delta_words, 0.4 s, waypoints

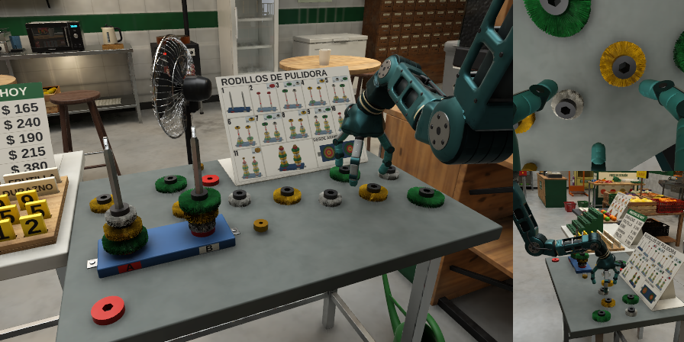R 236 369 785, 0 100 -1, 58 0 -81, 102, tips 0 -59 153, 51 29 153, -51 29 153. Base. Camera 452, -1 42 91, 100 2 0

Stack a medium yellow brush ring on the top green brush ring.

R right 48 down 37 away 21 cw 5 open 1t500500500i500500500m500500500 B500500500
